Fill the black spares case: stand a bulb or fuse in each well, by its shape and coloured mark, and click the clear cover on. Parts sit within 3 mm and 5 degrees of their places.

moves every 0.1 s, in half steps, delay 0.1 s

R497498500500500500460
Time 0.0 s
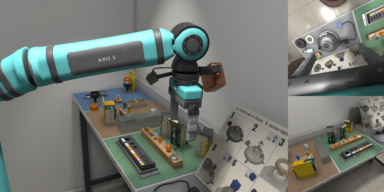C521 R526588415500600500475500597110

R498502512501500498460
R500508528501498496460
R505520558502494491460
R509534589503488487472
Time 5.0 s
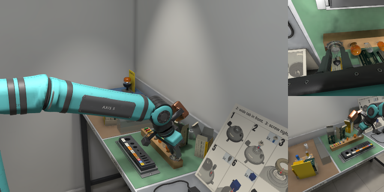C521 R533648478535590526441500581022

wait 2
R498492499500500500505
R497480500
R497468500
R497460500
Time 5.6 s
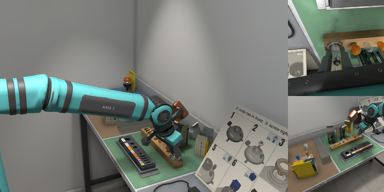C521 R533647478535590526441500581022

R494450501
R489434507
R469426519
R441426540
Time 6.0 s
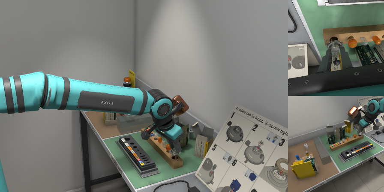C521 R532640479535590526441500581023

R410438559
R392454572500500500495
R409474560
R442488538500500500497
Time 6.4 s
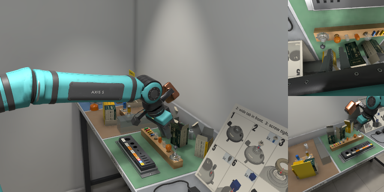C521 R517630489536590526441500581012

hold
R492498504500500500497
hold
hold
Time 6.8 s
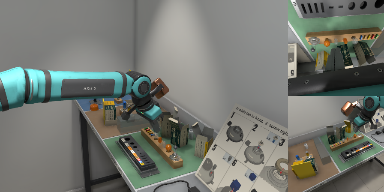C521 R515630491536590526441500581000

hold
R511498489500500500532
R527498478
R554500461
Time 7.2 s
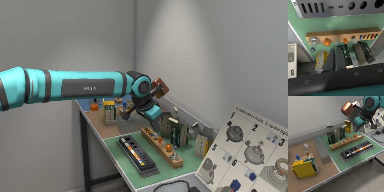C521 R517630489536590526441500581032

R573504446
R584514439
R581524439500500500500
R562540454
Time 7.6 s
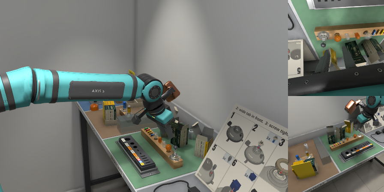C521 R527631482535590526441500581032

R539552470
R517558485
R505552494
R500536497
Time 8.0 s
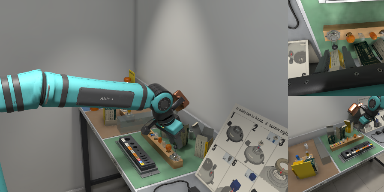C521 R533640478535590526441500581032

hold
R498506499
hold
hold
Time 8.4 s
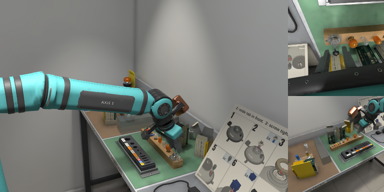C521 R533643478535590526441500581032

hold
R498504499
R498510499
R498520499
R498524499
R498524499
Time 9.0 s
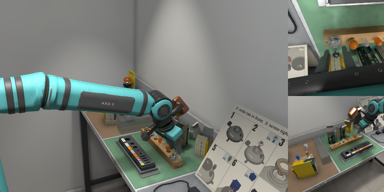C521 R533645478535590526441500581032

R498520499
R498514499
R498510499
hold
